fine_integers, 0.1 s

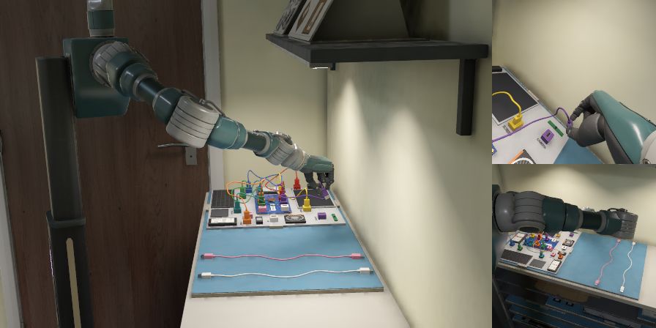R 601 -299 122, 33 18 -93, 94 -3 33, 3, tips 14 35 124, 16 62 126, 7 45 63, -10 42 57, -22 42 52. Camera -222 -1780 593, 36 91 -23, 93 -37 -3
60146,-29857,12210,21146,21061,5576,311,1412,3535,12418,1572,6181,12563,650,4511,6344,-1028,4235,5692,-2164,4167,5167

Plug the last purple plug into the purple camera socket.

60348,-28890,10918,23211,20497,5640,0,1491,4333,12173,1677,5365,12340,648,4511,6333,-1038,4246,5661,-2124,4172,5166
